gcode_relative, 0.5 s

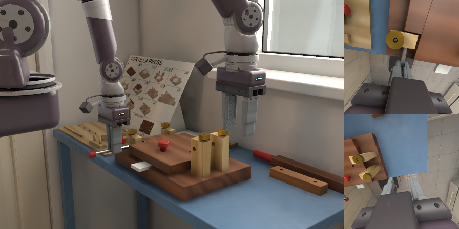R 448 -333 191, 0 1 -100, 0 -100 -1, 42. L 359 51 60, 0 0 -100, 0 -100 0, 9. Base. Camera -123 -876 409, 58 78 -24, 80 -59 -1

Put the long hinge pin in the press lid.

T2 G91 G1 X9.3 Y-0.3 Z0.5 A0.0 B0.0 C0.0 S0.0
